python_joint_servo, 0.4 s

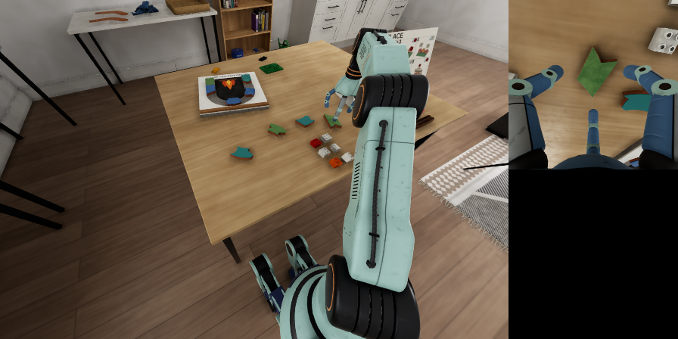R joints 43 43 44 9 83 -113, 489 -434 65, 0 -1 -100, 35 94 -1, 94, tips 0 -55 146, 48 28 147, -47 27 146. Torso joints 69. Base. Head -26 54. Camera 73 178 522, 52 -26 -81, -44 -90 0
arm.servo_j([0.759, 0.758, 0.762, 0.155, 1.448, -1.972])
arm.gripper.move(0.094)
arm.move_thumb(0.000, -0.055, 0.146)
arm.move_index(0.048, 0.028, 0.147)
arm.move_middle(-0.047, 0.027, 0.146)
torso.move(0.069)
base.move(0.000, 0.000, 0.000)
head.move(-0.457, 0.951)

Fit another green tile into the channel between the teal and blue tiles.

arm.servo_j([0.753, 0.761, 0.764, 0.154, 1.443, -1.976])
arm.move_index(0.047, 0.028, 0.146)
arm.move_middle(-0.048, 0.028, 0.146)
